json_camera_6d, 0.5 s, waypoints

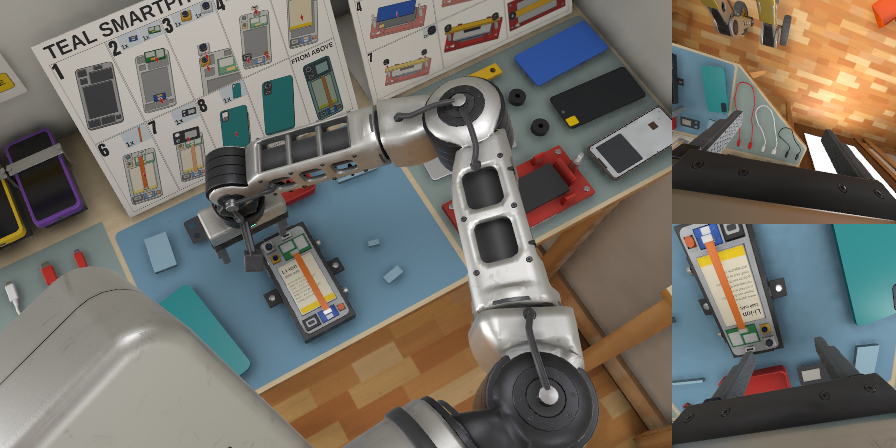R -125 26 999, 1 40 92, -88 44 -18, 82. L -371 224 660, 0 39 92, -84 50 -21, 110. Base. Camera 981, 0 -39 -92
{"right": {"position": [-0.125, 0.026, 0.999], "rotation": [0.476, 0.805, -0.353, -0.879, 0.440, -0.182], "gripper": 0.082}, "left": {"position": [-0.371, 0.224, 0.660], "rotation": [0.540, 0.773, -0.333, -0.842, 0.497, -0.210], "gripper": 0.110}, "base": [0.000, 0.000, 0.000]}

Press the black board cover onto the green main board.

{"right": {"position": [-0.197, -0.011, 1.025], "rotation": [0.477, 0.807, -0.349, -0.879, 0.441, -0.183], "gripper": 0.082}, "left": {"position": [-0.371, 0.225, 0.660], "rotation": [0.539, 0.773, -0.334, -0.842, 0.497, -0.209], "gripper": 0.110}, "base": [0.000, 0.000, 0.000]}
